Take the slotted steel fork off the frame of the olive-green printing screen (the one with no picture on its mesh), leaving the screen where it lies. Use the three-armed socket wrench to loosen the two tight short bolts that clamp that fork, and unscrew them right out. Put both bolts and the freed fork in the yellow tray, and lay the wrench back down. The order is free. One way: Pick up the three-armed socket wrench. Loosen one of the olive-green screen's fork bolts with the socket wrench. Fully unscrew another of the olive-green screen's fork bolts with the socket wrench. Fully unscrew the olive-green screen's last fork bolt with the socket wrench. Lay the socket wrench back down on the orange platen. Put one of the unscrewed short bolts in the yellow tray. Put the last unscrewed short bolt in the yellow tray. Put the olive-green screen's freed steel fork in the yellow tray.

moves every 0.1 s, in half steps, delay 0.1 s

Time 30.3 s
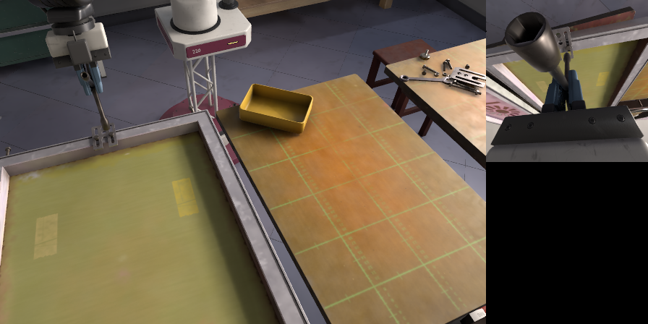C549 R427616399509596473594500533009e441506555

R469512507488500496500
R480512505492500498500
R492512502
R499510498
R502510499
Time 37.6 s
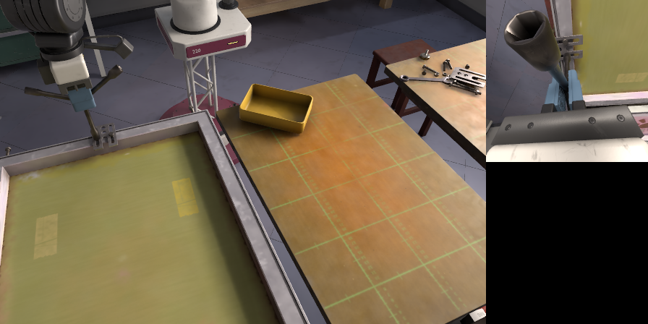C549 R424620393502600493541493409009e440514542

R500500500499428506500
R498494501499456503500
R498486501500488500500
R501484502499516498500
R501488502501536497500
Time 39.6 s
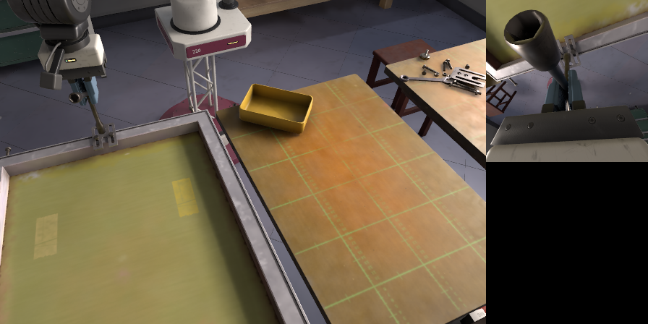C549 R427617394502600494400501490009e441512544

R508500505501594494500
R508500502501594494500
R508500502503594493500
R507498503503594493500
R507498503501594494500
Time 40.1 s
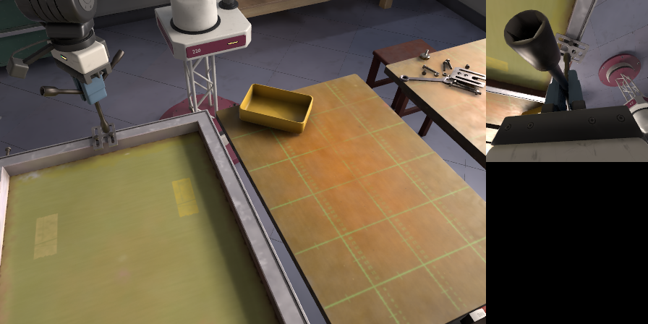C549 R429617395502600494430506571009e442512544

R507498503501594494500
R502500503503596489500
R493502504502604480500
R488502507499610475500
R487504513495610473500
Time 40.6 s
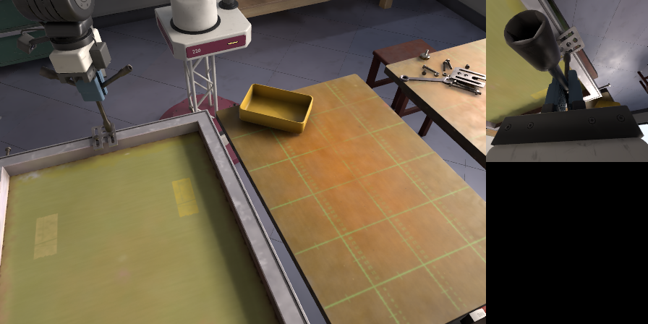C549 R429617396508599492515507599009e442511545

R492504517493606474500
R496506521490598476500
R499508522486586481500
R501508521483568484500
R503506517487546490500
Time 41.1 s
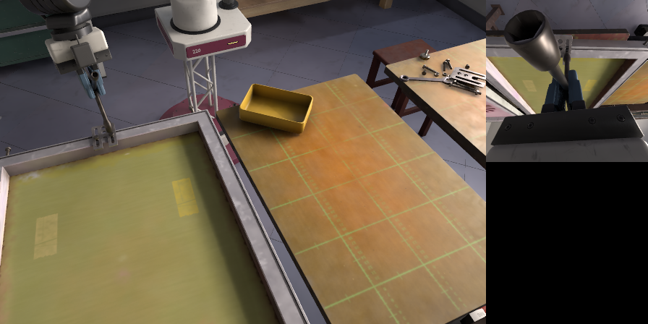C549 R428619401514595471587502548009e440507555

R501508509492522495500
R501506502
R501502497500502500500
R503498493503500501500
R504498491506500501500
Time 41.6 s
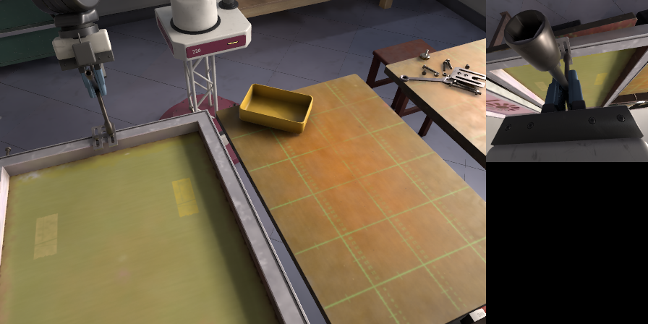C549 R428620402512593465594500534009e441505559

R504498488512500504500
R506496482519500507500
R507496484521500508500
R505498490516500507500
R505500492510500505500
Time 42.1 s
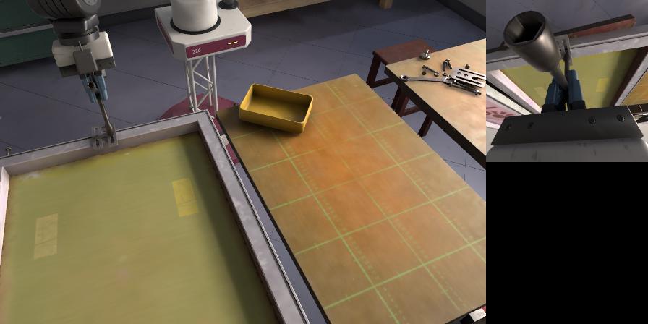C549 R430620399508597478594500534009e442508553

R502502492511500503500
R501500490514500503500
R503500489518500506500
R504502488516500507500
R503502493509500504500
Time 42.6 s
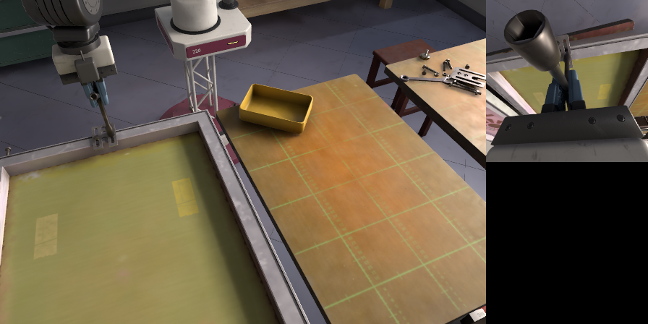C549 R430620396503600491594500534009e442511546

hold
hold
R500502500499480503500
R500500500499462503500
R500500500499454503500
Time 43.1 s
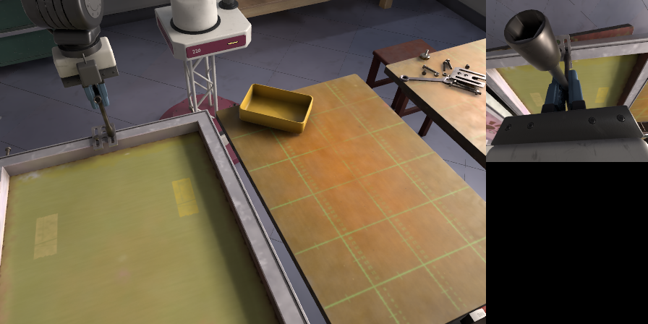C549 R431620396502600493591501542009e443512544

R500500500499448503500
R500500500499446503500
R500500500499448503500
R502500499498448504500
R502500499498446504500
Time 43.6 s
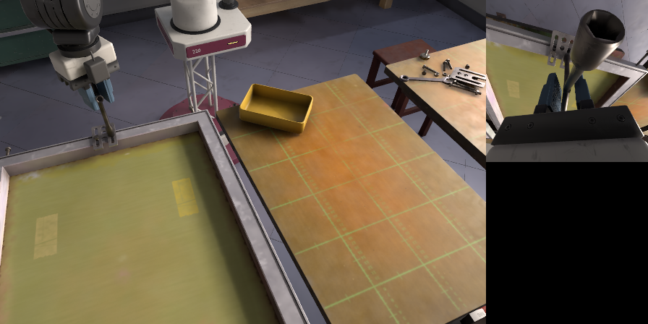C549 R430620396502600494566503575024e443512544

R500500500499446503500
R500500500499446503500
R500500500499444506500
R500500500499442506500
R500500500499442503500
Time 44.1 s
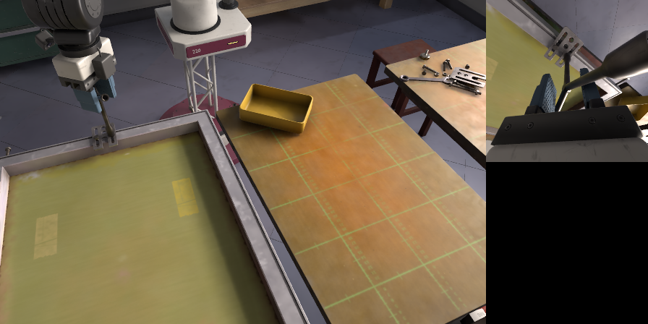C549 R431620396501600493530506595039e443512544

R500500500499442503500
R500502500499446503500
R500500500499460503500
hold
hold
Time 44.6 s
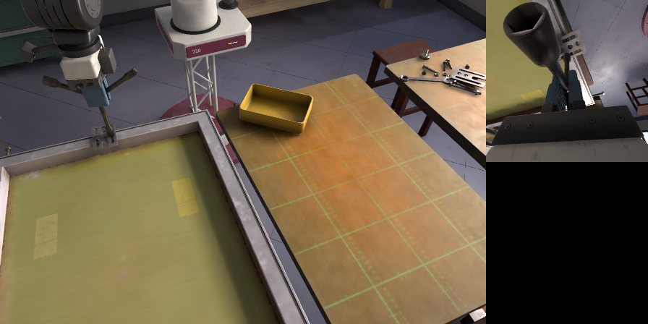C549 R430620396502600493488507599009e443512544

R500500500499484503500
R502500499499466506500
R502500499499442506500
R500500500499422506500
R500500500499410506500
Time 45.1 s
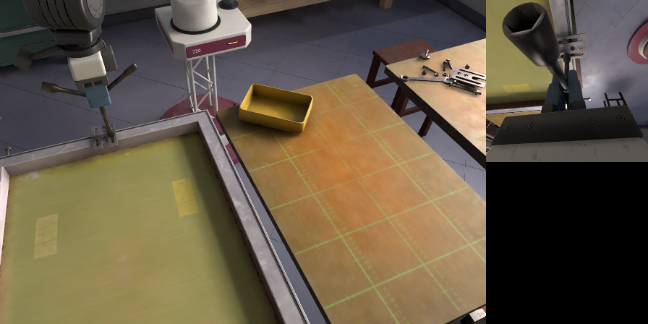C549 R431620396501600493456507590009e443512544

R500500500499406506500
R500500500499406506500
R500500500499404506500
R500500500497404507500
R500500500497404507500
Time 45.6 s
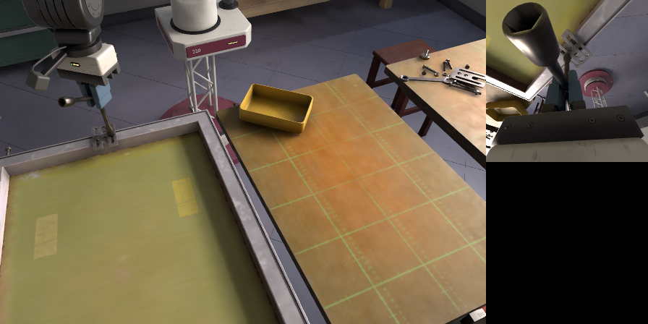C549 R431620396502600493403503523009e443512544

R500500500499404506500
R500500500499404506500
R500500500499406506500
R500500500498406508500
R500500500498404508500
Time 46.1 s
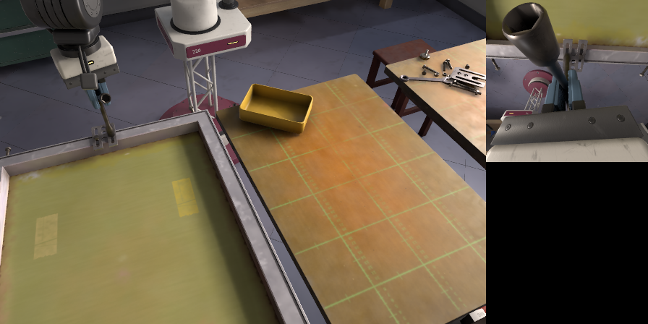C549 R431620396503600493421498439009e443512544

R500500500499404506500
R500500500499404506500
R500500500497404507500
R500500500497404507500
R500500500499404506500
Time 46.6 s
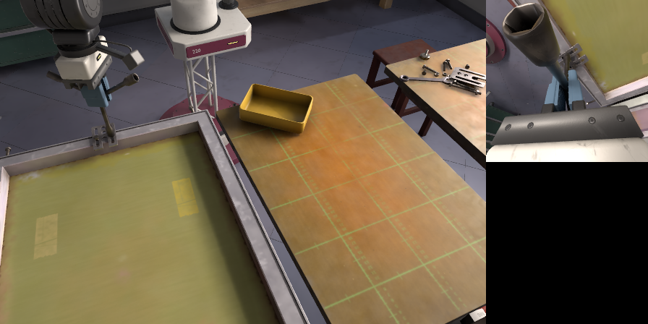C549 R431620396503600493499493400009e443512544

R500500500500404507500
R500500500498406508500
R500500500499414506500
R498500501498426504500
R498494501499454503500
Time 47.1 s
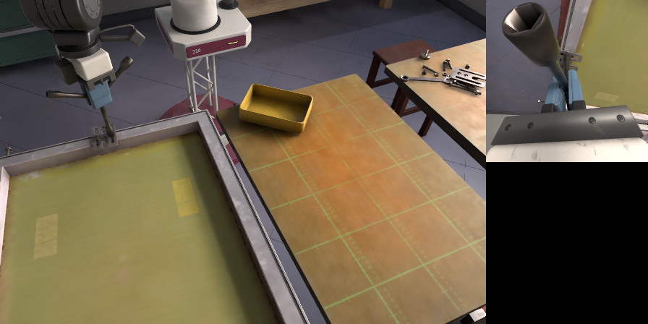C549 R431620396503600494574494433009e443513544

R501486502501488502500
R501484502500518500500
R500490500501536497500
R500496500501554497500
R500498500501574494500
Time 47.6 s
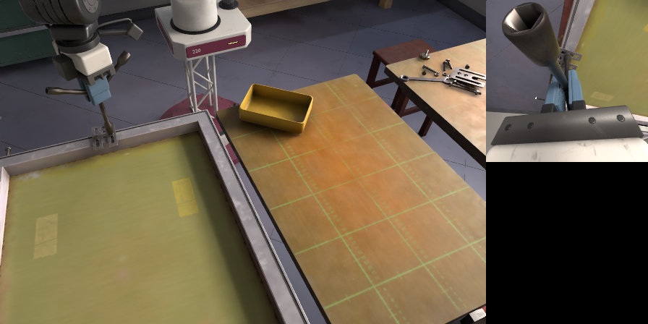C549 R431618396503600494570494429009e443512544

R500498500501588494500
R500500500503594493500
R500500500501596494500
R500498500501596494500
R500498500503596493500
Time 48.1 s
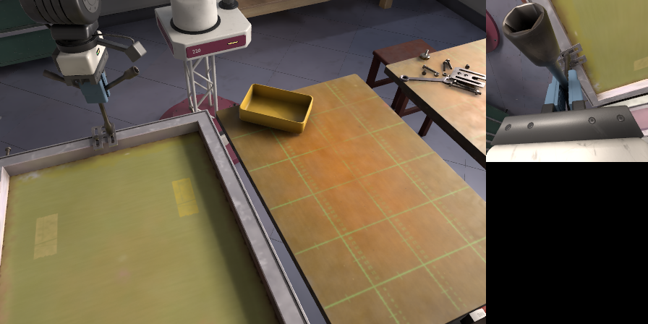C549 R431618396502600493494493400009e443512545

R500498500502594492500
R500500500501594494500
R500498500501594494500
R500500500501592494500
R500498500501592494500
